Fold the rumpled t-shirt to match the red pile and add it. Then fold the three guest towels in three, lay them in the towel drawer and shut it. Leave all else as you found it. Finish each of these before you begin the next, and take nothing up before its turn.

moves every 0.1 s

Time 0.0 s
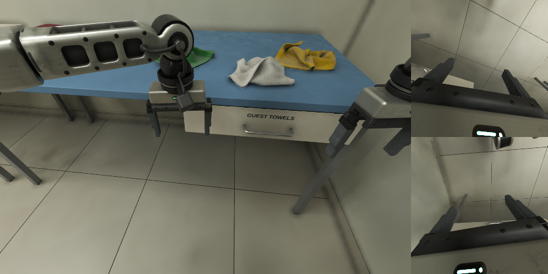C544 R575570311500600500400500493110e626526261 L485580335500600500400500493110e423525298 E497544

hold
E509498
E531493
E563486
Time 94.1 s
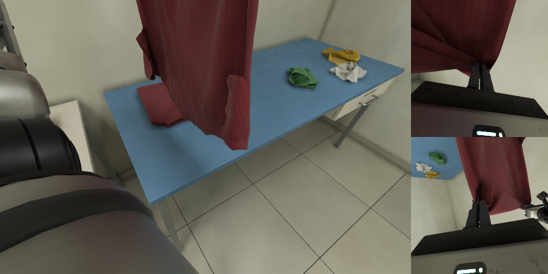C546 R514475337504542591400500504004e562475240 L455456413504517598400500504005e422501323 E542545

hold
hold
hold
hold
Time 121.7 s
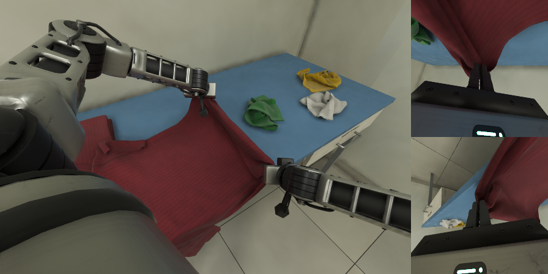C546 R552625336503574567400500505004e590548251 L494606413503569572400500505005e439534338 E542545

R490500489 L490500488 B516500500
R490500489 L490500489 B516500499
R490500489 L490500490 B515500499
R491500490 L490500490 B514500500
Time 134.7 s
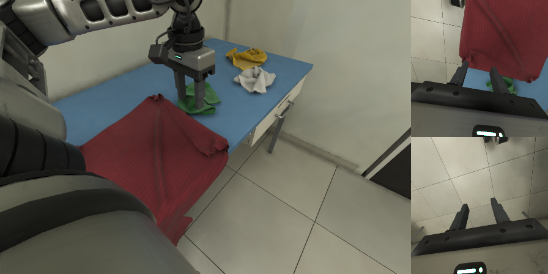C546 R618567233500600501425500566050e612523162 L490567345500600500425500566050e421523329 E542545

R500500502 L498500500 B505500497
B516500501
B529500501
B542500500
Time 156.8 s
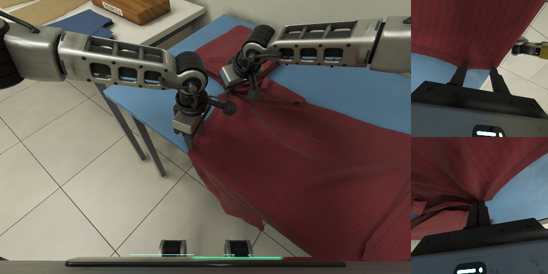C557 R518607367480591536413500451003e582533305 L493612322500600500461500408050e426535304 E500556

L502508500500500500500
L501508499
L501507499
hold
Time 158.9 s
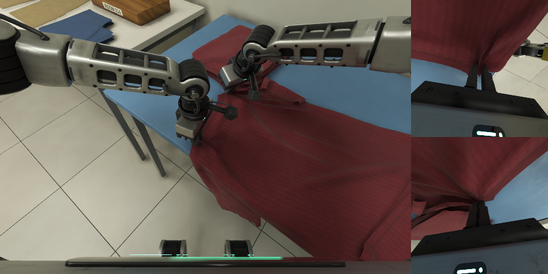C557 R518607367480591536413500451003e582533305 L494615322500600501461501408010e427537304 E500556

L499502499499500501497
hold
hold
L499501500
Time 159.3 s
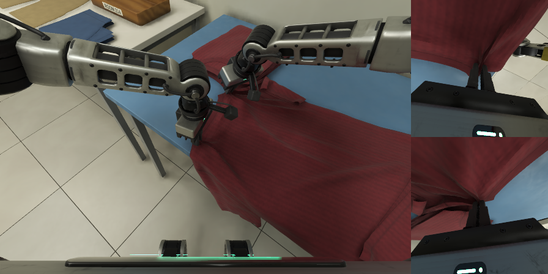C557 R518607367480591536413500451003e582533305 L494615322500600500461500408007e428537304 E500556

L499499500e501495501
L498496501500500500500
L498494502
L499496502
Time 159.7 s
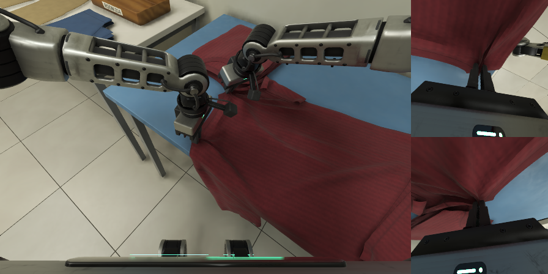C557 R518607367480591536413500451003e582533305 L493613322500600500461500408007e427535305 E500556

hold
hold
hold
R495499507501501501500 L494499507
R489497513503501501500 L489499513
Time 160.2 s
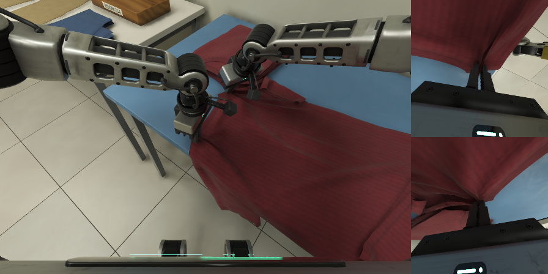C557 R517607368480591536412499452003e581533305 L492613324500600500461500408007e427534305 E500556

R486496515503501501500 L487499516
R487496515504501501500 L488499515
R487497515504501502500 L488499515
R487497515504501502500 L488499515
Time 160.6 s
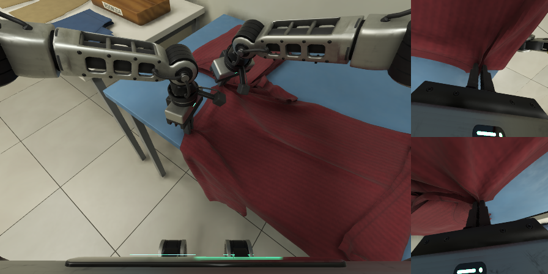C557 R511605375478589541412500453003e575534307 L487612331500600500461500408007e424534304 E500556

R488496515503501501500 L488499515
R488496514503501501500 L488499514
R491502510502501501500 L491503510
R496508506 L495507505
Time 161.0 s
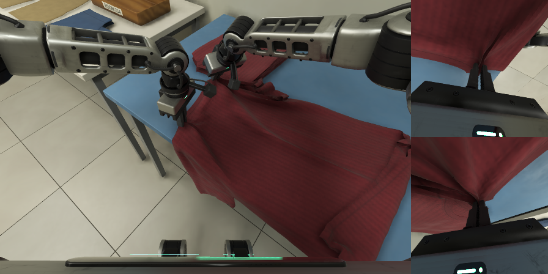C557 R506604380477587544411500454003e569536308 L482612336500600500461500408007e422534303 E500556

R499507502 L499506502
hold
hold
hold
R500500501
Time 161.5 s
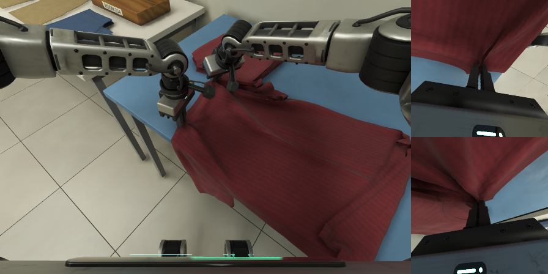C557 R506606381477587545411500454003e568537308 L481614337500600500461500408007e422535303 E500556

R500500501500500500515 L500500500500500500513
hold
hold
hold
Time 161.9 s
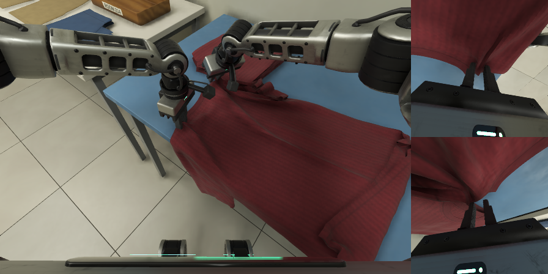C557 R506606381477587545411500455018e567537308 L481614337500600500461500408020e422535303 E500556

R500500500500500500518 L500500500500500500520
hold
R500500500
hold
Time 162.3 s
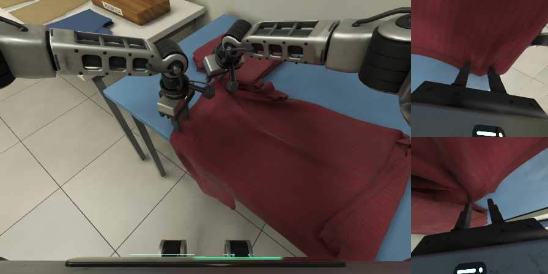C557 R506606381477587545411500455036e567537308 L481614337500600500461500408040e422535303 E500556

R501490497 L500490500
R504473492 L500471500
R512466485499502500503 L490464495500504500503
R522472477495504499500 L473471485500511500500
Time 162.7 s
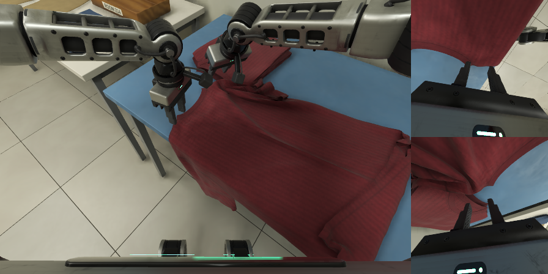C557 R508597377478587545410500456037e573531307 L480604336500600500459500409040e419530302 E500556

R529479474493505498503 L461477479500516500500
R531481473492506497500 L457479477499517500500
R532482472492506497503 L457479476499517500500
R532481472492506498500 L458479476500518500500
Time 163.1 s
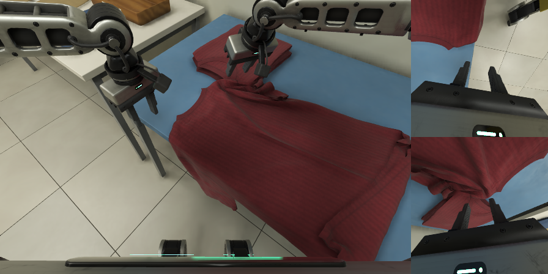C557 R524586364486592536407499464043e587523303 L459593324501600500435501424043e400524291 E500556

R532481472492506498500 L458479477500518501504e463489466
R531481472492506497500 L457479477499518501500e466490463
R531482473492506497504 L457480477499517500500e468494459
R532481473492506498500 L457480477499517500500
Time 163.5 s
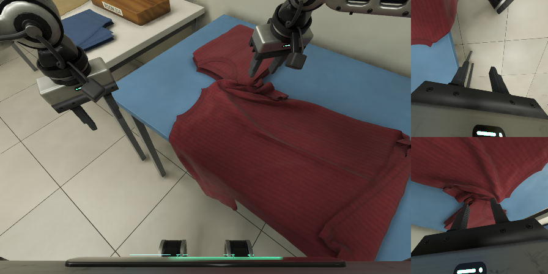C557 R538578352492596526404499473047e598517296 L441583314501600500417501444047e384520274 E500556

R532480472492506498503 L458479476499518501503
R532481472492506497500e520487480 L458479477500518501500
R524486478493505498500 L467484482500513500500
R511493490 L484493491499506500500
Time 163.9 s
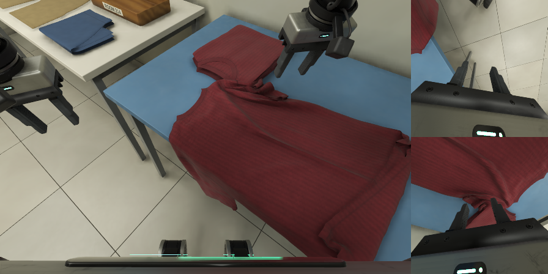C557 R550571342496598518402500481050e608513288 L426576305501600501407501463050e375522254 E500556

hold
R500501501
hold
B500500497
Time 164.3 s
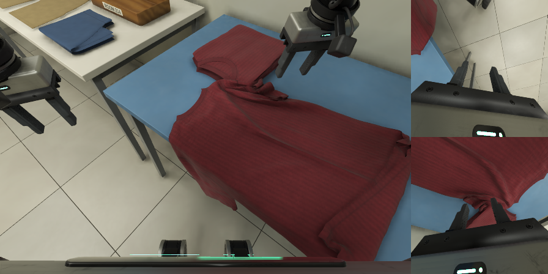C557 R549571342496598517402500481050e608513288 L426576305500600500407500464050e375522253 E500556

B500500488
B500500476
R502500500 B500500464
L501500501 B500500453
